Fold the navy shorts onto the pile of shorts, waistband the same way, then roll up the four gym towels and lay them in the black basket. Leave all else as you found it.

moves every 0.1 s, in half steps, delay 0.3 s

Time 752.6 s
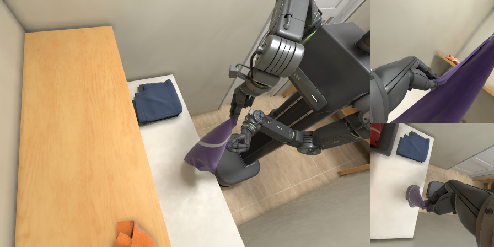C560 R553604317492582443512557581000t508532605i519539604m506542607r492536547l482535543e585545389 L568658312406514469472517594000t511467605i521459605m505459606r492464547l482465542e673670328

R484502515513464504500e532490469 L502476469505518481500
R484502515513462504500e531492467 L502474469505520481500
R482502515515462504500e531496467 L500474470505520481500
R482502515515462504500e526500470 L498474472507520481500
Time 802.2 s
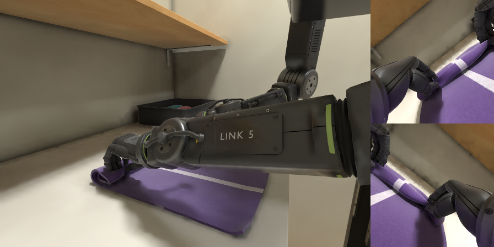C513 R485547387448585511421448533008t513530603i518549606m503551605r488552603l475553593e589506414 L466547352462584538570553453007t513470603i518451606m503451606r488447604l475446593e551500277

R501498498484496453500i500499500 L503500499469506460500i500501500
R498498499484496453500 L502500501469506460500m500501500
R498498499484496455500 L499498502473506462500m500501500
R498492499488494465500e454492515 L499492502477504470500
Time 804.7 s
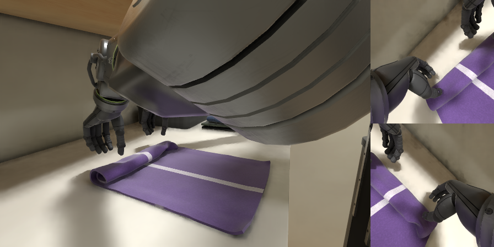C513 R477539391502599490406505533035t512515604i518563605m503563605r490564602l477565592e567502420 L458539357509599504579495439035t513485604i518437605m504437605r489436602l477435592e508494274

R484500509 L483498510 B491500500
R480498511 L480498511 B490500500
R478498511 L479498513 B489500500
R475498515 L477498513 B488500500
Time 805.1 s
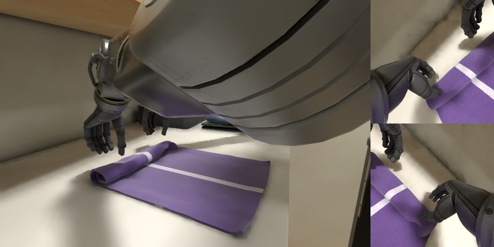C513 R478538391502599490406505533035t512515604i518563605m503563605r490564602l477565592e568501419 L459539356509599504579495439035t513485604i518437605m504437605r489436602l477435592e509494274

R473498515 L473498515 B486500500
R472498517 L470498516 B485500500
R469498517 L469498517 B485500500
R469498517 L469498517 B484500500
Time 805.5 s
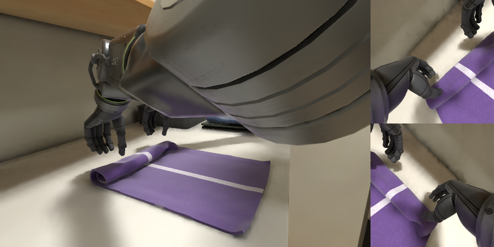C513 R478539391502599490406505533035t512515604i518563605m503563605r490564602l477565592e569501417 L459539356510599504579495439035t513485604i518437605m504437605r489436602l477435592e511494275

R465498520 L466498518 B483500500
R463498519 L463498519 B483500499
R463498519e464482507 L463498519 B483500499
R462498520e464482507 L462498520 B483500500
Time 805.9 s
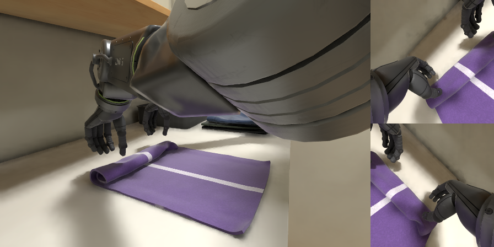C513 R478538390502599490406505533035t512515604i518563605m503563605r490564602l477565592e570499415 L460539356510599504579495439035t513485604i518437605m504437605r489436602l477435592e514494276

R464498521 L464498521 B482500500
R465498520 L465498520 B482500500
R465498520 L465496520 B483500500
R465498520 L465496520 B483500500
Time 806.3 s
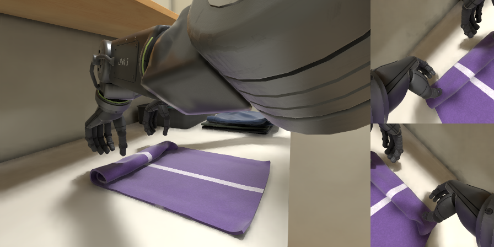C513 R478539390502599490406506533035t512515604i518563605m503563605r490564602l477565592e572497412 L460539356510599504579495439035t513485604i518437605m504437605r489436602l477435592e516493277

R465498520 L465498520 B484500500
R466498518 L466498518 B484500500
R467498516 L469498517 B485500500
R470498516 L470498516 B486500500
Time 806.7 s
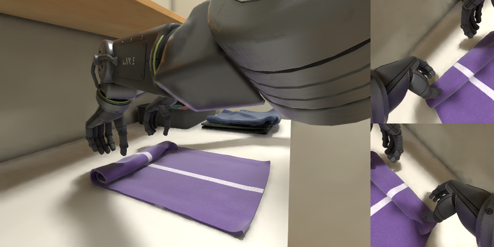C513 R479539390502599490406506533035t512515604i518563605m503563605r490564602l477565592e573494409 L460539356510599504579495439035t513485604i518437605m504437605r489436602l477435592e519492279

R473498515 L471498514 B487500500
R474498514 L474498514 B488500500
R477498513 L477498513 B489500500
R480496511 L480498511 B491500500
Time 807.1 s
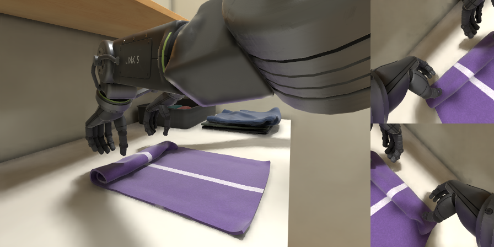C513 R479539390502599490406505533035t512515604i518563605m503563605r490564602l477565592e574491405 L460539356509599504579495439035t513485604i518437605m504437605r489436602l477435592e521491281

R483496510 L483498510 B492500500
R487498508 L487498508 B493500500
R490498508 L490498508 B494500500
R494498505 L492498504 B496500500
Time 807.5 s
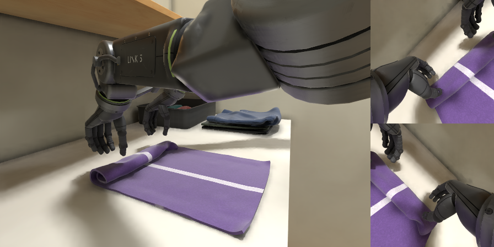C513 R479538390502599490406505533035t512515604i518563605m503563605r490564602l477565592e574489403 L460539356509599504579495439035t513485604i518437605m504437605r489436602l477435592e523490283

hold
R499500502
hold
hold
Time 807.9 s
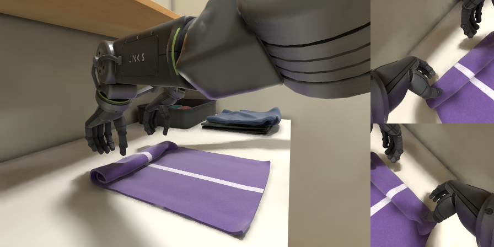C513 R478538390502599490406505533035t512515604i518563605m503563605r490564602l477565592e574487401 L460539356509599504579495439035t513485604i518437605m504437605r489436602l477435592e524489284

hold
R500502500498500496500t500501500i500499500m500499500r500499500 L497502501498500496500t500499500m500501500r500501500
R496510502497500491500l500499500 L491510503494500491500t500496500i500501500
R492522502494498484500e459466489 L486522507490502486500t500491499i500504500m500502500
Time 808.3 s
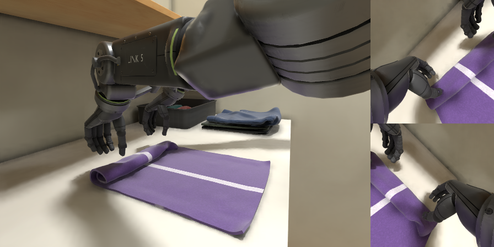C513 R478539391502599490406505533035t512515604i518563605m503563605r490564602l477565592e574487401 L459539356509599504579495439035t513485604i518437605m504437605r489436602l477435592e524489284

R490530500494498481500e450456488 L484530509487502484500t499500500i500501500m499500500
R494538501494498484500e456458490 L488536507489502488500t500503500m500499500
R499538502e466466489 L495538504m500499500
R503536502e475476488 L502538501
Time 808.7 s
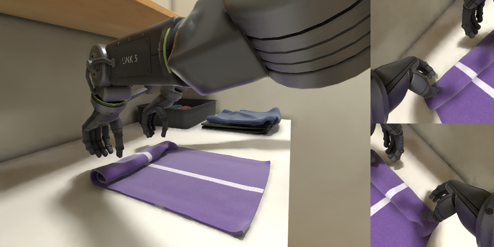C513 R477541391508599487406511532034t513516604i518562605m503562605r490563602l477565592e571485400 L458541357514599501579489439028t513479604i518439605m504438605r490437602l477435592e522487287

R504532501e480480487 L504534501
R504526501e483484486 L504528498
R503520499e486486488 L503520499
R504512501 L503512499
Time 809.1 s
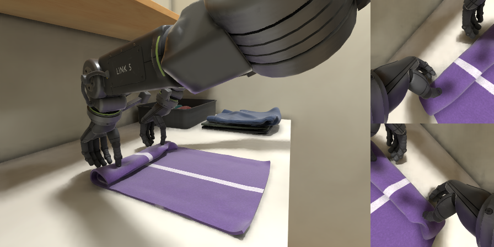C513 R477547391513598485407517531033t513516604i518562605m503562605r490563602l477564592e565480399 L457548357519598497577483439034t513484604i518438605m503437605r490437602l477435592e520485294

hold
hold
hold
Rt500502500i500497500m500497500r500498500l500498500 Lt500498500i500502500m500503500r500503500l500501500
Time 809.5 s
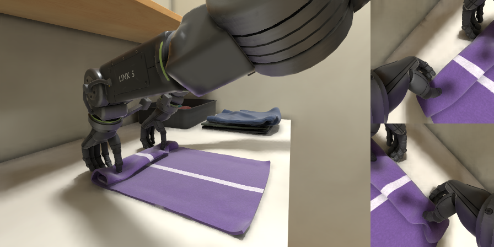C513 R477550391513598485407517531033t513516604i518562605m503562605r490563602l477564592e563478397 L457550357519598497578483439034t513484604i518438605m503437605r490437602l477435592e520485296

Rt500504500i500495500m500495500r500495500l500496500 L503504499500500500500t500496500i500504500m500505500r500505500l500503500
Rm500495500l500496500 Lm500505500r500505500
R502502501t500504500i500495500m500494500r500495500l500496500 Li500504500m500505500r500505500l500504500
R502502501t500505500i500495500m500494500r500495500l500495500 Lt500496500i500504500m500505500r500505500l500504500
Ri500495500m500494500r500495500l500495500 Li500504500m500505500r500505500l500504500
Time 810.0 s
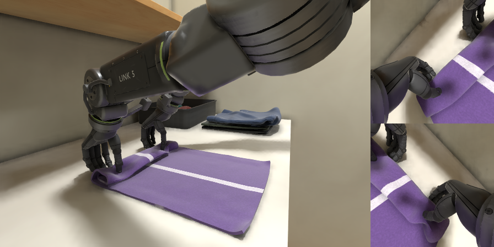C513 R477550391513598485407517531029t513517604i518559605m503559605r490560602l477562592e563478397 L457551357519598497577483439030t512483604i518441605m503441605r490441602l477437592e520485296

Rt500503500i500495500m500494500r500495500l500495500 Lt501500500i500504500m500505500r500505500l500505500
Rt500501500i500495500m500494500r500495500l500495500 Li500504500m500505500r500505500l500505500
Ri500494500m500493499r500495500l500494500 Li500504500m500505500r500505500l500506500
Ri500494500m500493499r500495500l500494500 Li500504500m500505500r500505500l500506500
